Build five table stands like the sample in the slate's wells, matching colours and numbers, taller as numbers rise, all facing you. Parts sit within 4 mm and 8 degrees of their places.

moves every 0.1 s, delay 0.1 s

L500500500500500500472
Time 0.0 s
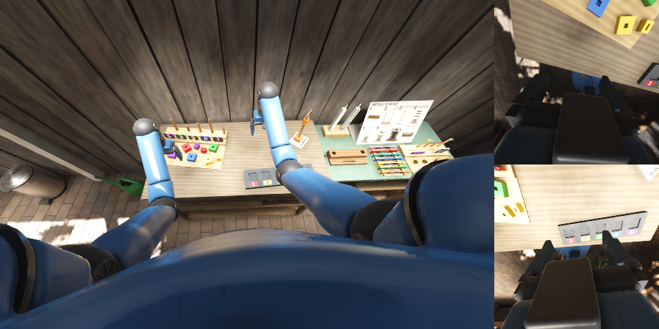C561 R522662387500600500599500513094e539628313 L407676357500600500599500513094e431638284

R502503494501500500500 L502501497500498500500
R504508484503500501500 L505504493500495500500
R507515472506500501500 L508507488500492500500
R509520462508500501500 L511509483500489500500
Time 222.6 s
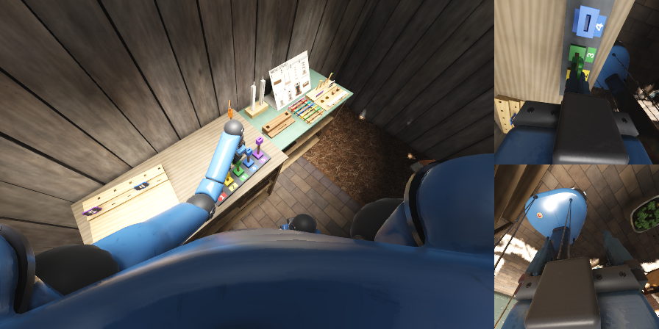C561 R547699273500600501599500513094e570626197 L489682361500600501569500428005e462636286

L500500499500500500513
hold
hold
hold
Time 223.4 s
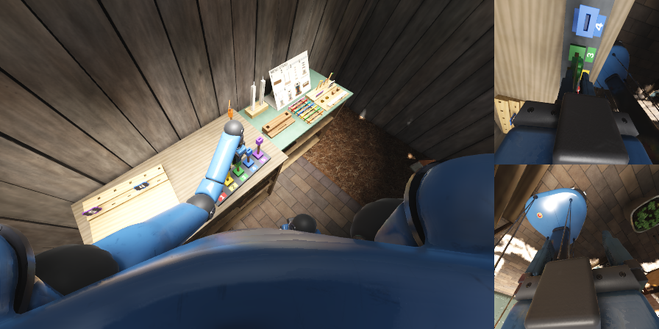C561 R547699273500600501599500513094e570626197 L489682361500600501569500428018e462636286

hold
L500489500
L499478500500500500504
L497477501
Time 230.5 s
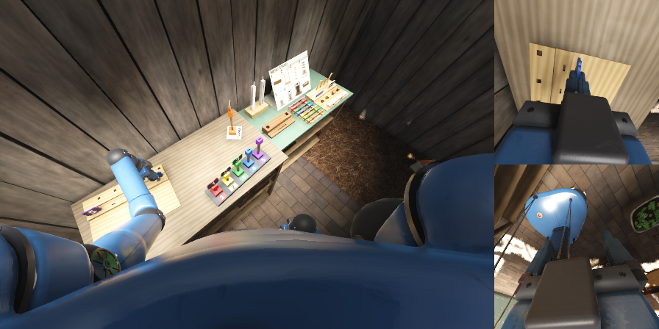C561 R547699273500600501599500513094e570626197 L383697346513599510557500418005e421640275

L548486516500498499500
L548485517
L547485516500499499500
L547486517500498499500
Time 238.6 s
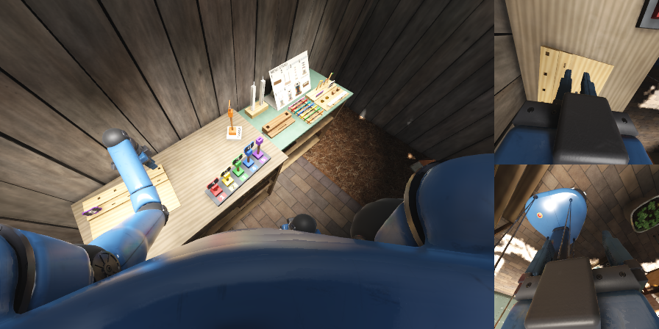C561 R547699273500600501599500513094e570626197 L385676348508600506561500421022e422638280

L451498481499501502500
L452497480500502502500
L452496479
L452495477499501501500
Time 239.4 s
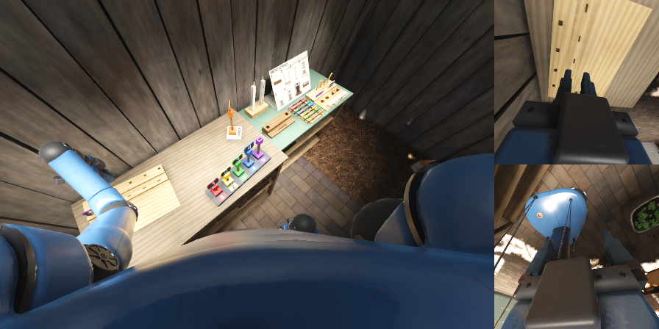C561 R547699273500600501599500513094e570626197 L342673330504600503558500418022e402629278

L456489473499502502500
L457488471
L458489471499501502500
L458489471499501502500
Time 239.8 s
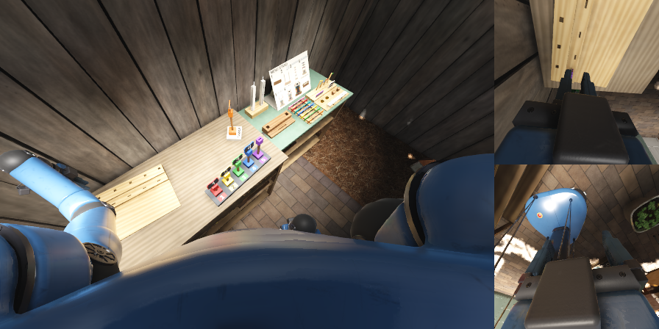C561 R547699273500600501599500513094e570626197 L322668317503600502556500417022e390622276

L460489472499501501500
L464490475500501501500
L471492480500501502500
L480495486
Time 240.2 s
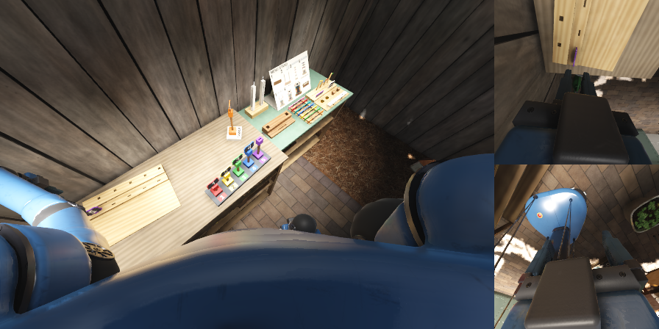C561 R547699273500600501599500513094e570626197 L305664306501600501555500416022e378612273

L487497491499501501500
L494499495
hold
hold
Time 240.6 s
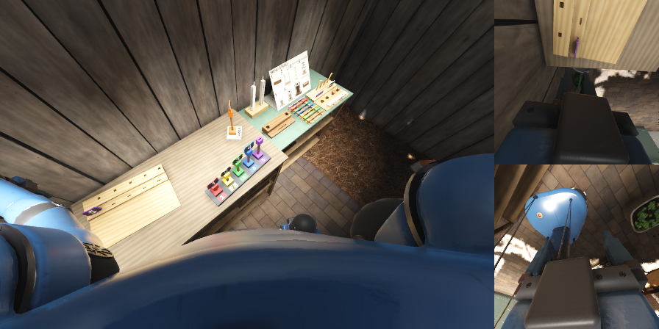C561 R547699273500600501599500513094e570626197 L300663303500600500554500416022e374606272

hold
R500501500 L501501500
R500505500e500505500 L500505500e500506500
R500511500e500512499 L500511501e500512500
R500517500e500518499 L500517501e500518500
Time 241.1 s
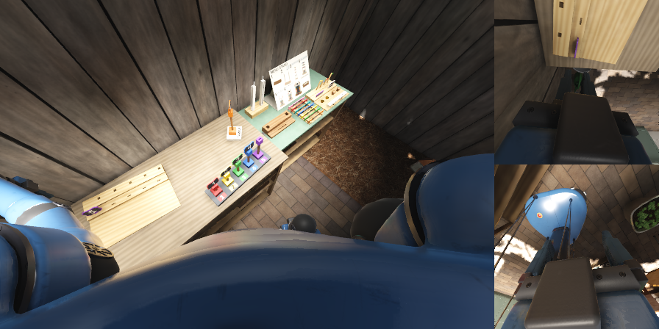C561 R547699273500600501599500513094e570626197 L300663303500600500554500416022e374607272

R500521500e500520500 L500521500e500521500
R500526500e500521500 L500526500e500521499
R500525500e500521501 L500525500e500520500
R500521500e500520500 L500521500e500521500
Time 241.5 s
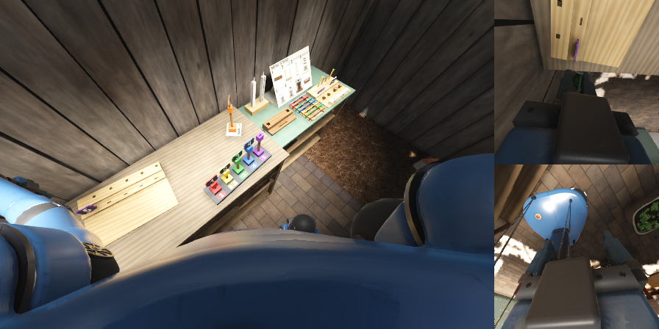C561 R547700273500600501599500513094e570626197 L300664303500600500554500416022e374607272

R500519500e500520500 L500519500e500521500
R500520500e500520500 L500520500e500521500
R500520500e500520500 L500520500e500521500
R500520500e499520500 L500520500e500521500
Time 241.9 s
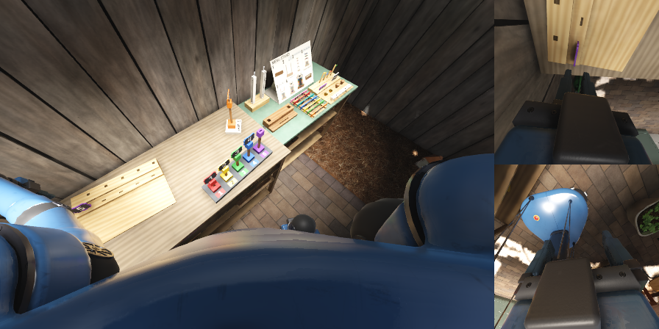C561 R547701273500600501599500513094e570626197 L300665303500600500554500416022e374607272

R500520500e499520500 L500520500e500521500
R500520500e500520500 L500520500e500521500
R500519500e500520500 L500519500e500521500
R500520500e500520500 L500519500e500521500
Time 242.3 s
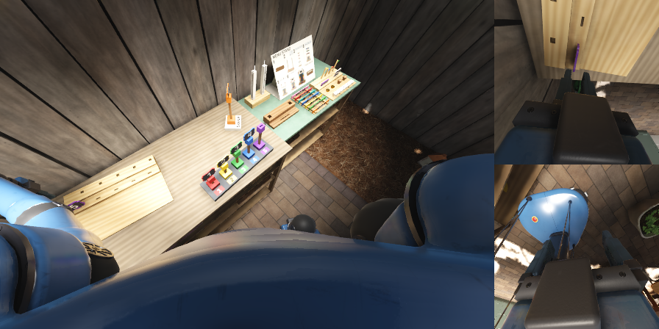C561 R547701273500600501599500513094e570626197 L300665303500600500554500416022e374607272

R501521500e500520500 L500521500e500521500
R500520500e500520500 L500520500e500521500
R500519500e500520500 L500519500e500521500
R500516500e500520499 L500516500e500521500
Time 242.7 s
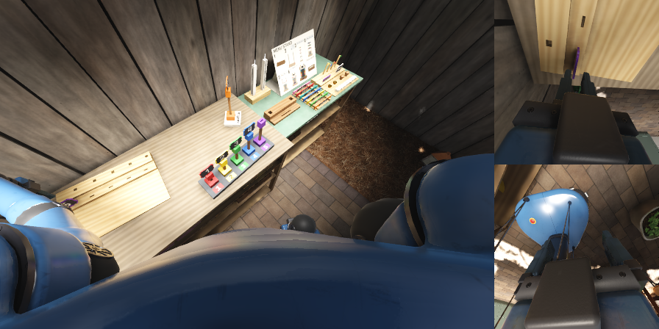C561 R547701273500600501599500513094e570626197 L300665303500600500554500416022e374607272

R500511500e500517499 L500511500e500518500
R500506500 L500505500
hold
hold
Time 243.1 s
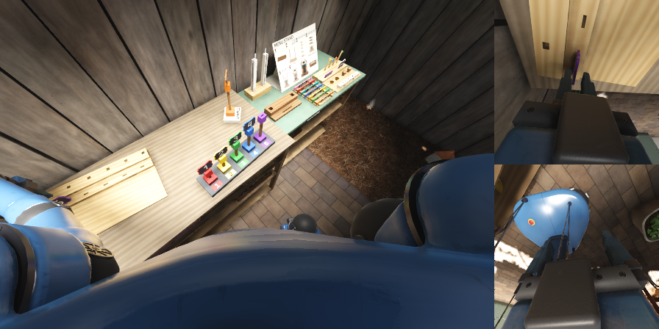C561 R547698273500600501599500513094e570626197 L300663303500600500554500416022e374606272

hold
hold
hold
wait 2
L501508501
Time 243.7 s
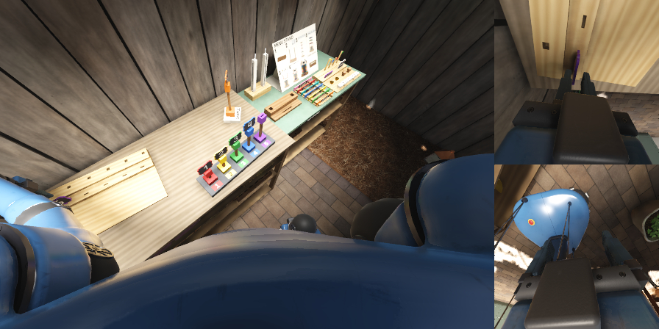C561 R547699273500600501599500513094e570626197 L300663303500600500554500416022e374606272

L501515502
L500517502
L499515501
L500512500
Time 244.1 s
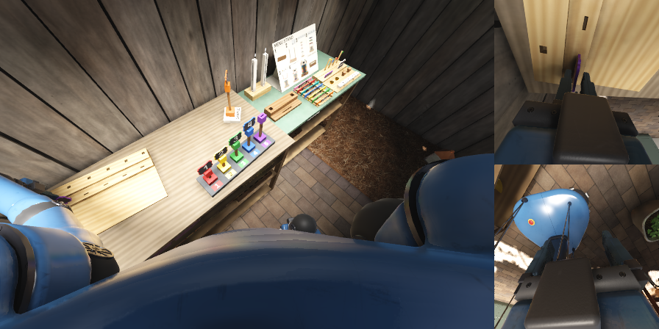C561 R547699273500600501599500513094e570626197 L300669303500600500554500416022e374606272

L500507500
L500503500
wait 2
L500500500500499500479
hold
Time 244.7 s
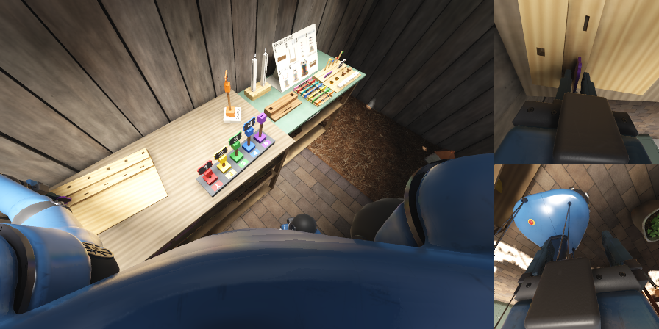C561 R547699273500600501599500513094e570626197 L300672303500600500554500416022e374605272

hold
hold
hold
hold
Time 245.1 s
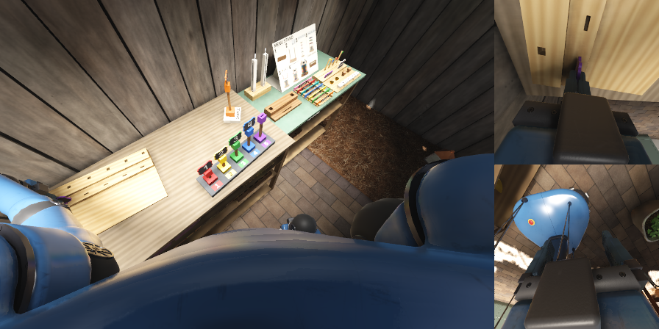C561 R547699273500600501599500513094e570626197 L300672304500600500554500416005e373605272

hold
hold
L500491500
L501482501
L505479508
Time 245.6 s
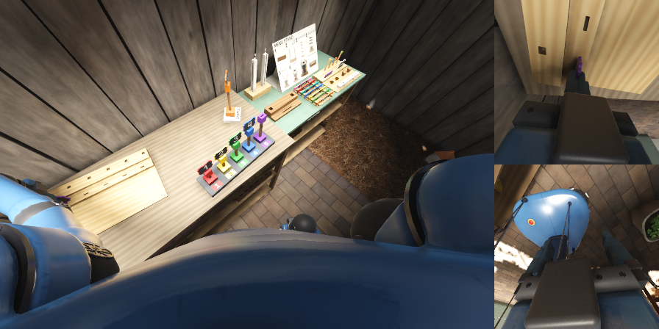C561 R547699273500600501599500513094e570626197 L300669303500600500554500416005e374606272

L511480517501500499500
L519481528
L525483537500499499500
L529485542500499499500
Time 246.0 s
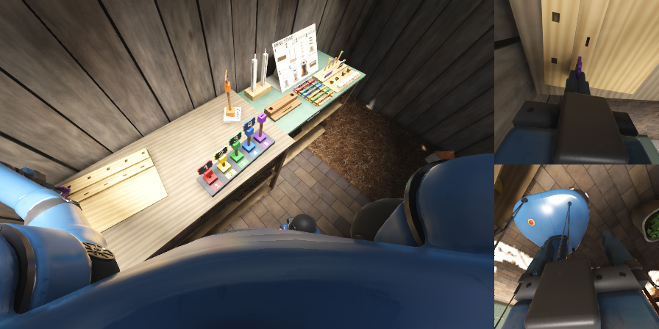C561 R547699273500600501599500513094e570626197 L307661313501600501555501416005e376608275

L531486542501499498500
L533488541501498498500
L534489540
L536490539501499499500
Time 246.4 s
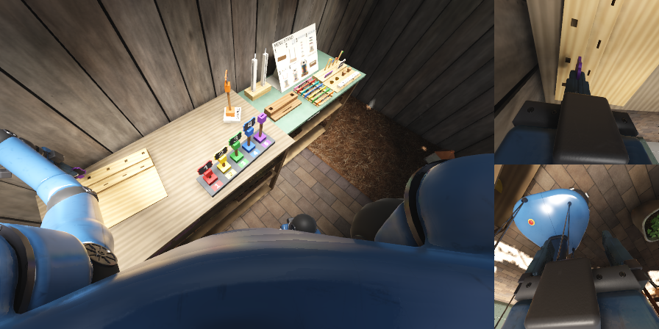C561 R547699273500600501599500513094e570626197 L321655331502600502557500418005e383610284

L537490539501499498500
L537491539501499498500
L537492538501499499500
L539494536501499499500
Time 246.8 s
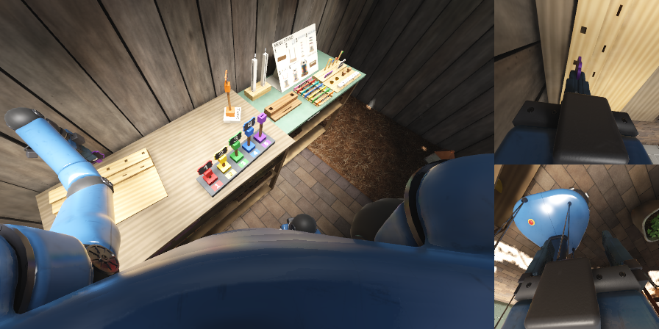C561 R547699273500600501599500513094e570626197 L337651348504600503558500418005e390611292

L540495536501498499500
L541496535
L541496535
L542497534501499499500
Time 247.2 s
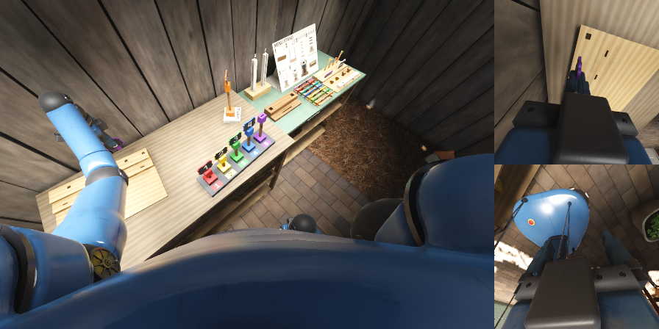C561 R547699273500600501599500513094e570626197 L355649364505600504559500420005e399611300

L543497533
L544498531500499500500
L544498530500499500500
L545499529500498499500
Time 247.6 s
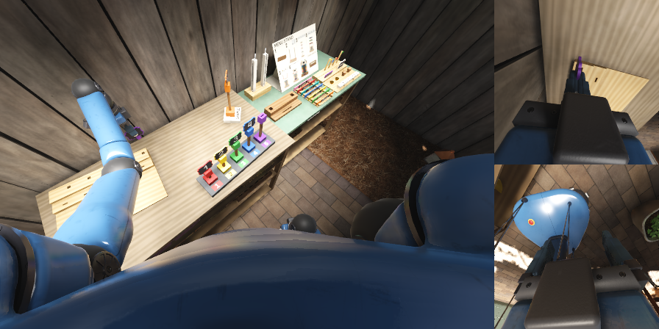C561 R547699273500600501599500513094e570626197 L375648378505600504561500421005e408610307

L545500528
L546501527501499500500
L547500526501499500500
L548499524500499500500
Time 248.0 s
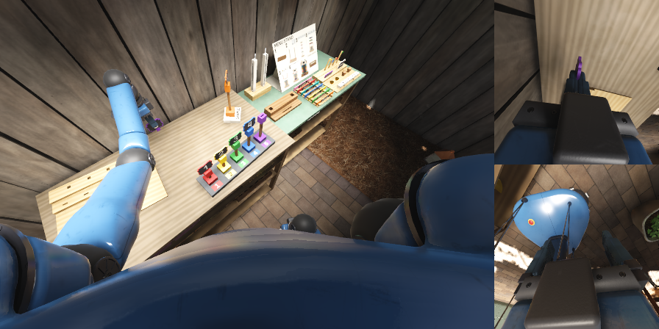C561 R547699273500600501599500513094e570626197 L395648390505600505562500422005e417607313

L549498521500499500500
L550497519500499500500
L550495517500499500500
L551494515500499500500
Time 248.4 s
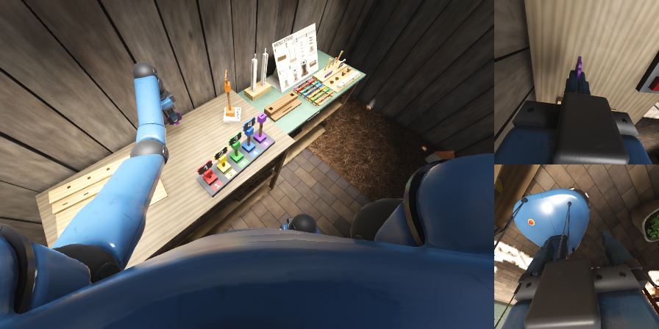C561 R547699273500600501599500513094e570626197 L417647399505600505564500423005e428604319

L552493513500499500500
L552492510500499500500
L552491508500499500500
L552489506500499500500
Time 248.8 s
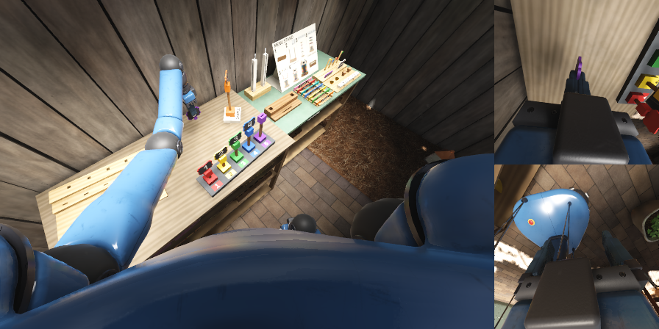C561 R547699273500600501599500513094e570626197 L440644404504600504565500424005e440600323

L552487504500498500500
L552485501
L551484499499499501500
L550483496
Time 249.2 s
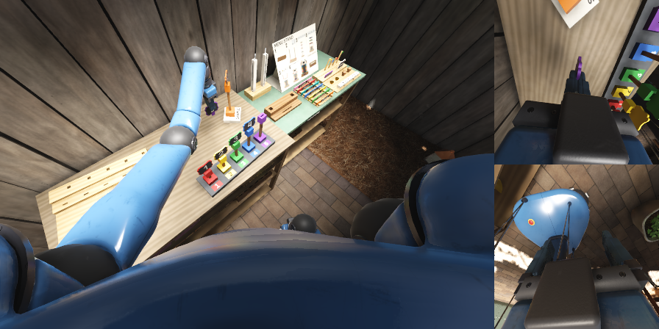C561 R547699273500600501599500513094e570626197 L463638405504600504567501425005e452596324

L549480494499499500500
L549480492499499500500
L548478490499499501500
L548479488499499501500
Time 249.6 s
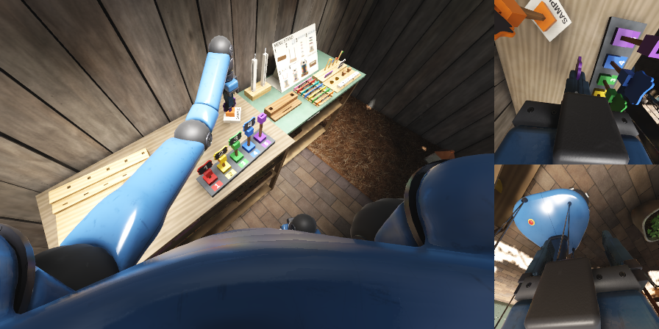C561 R547699273500600501599500513094e570626197 L485630402502600503568500426005e464590325

L548479487499499501500
L547481485499499501500
L546483484499499500500
L541490484499499500500
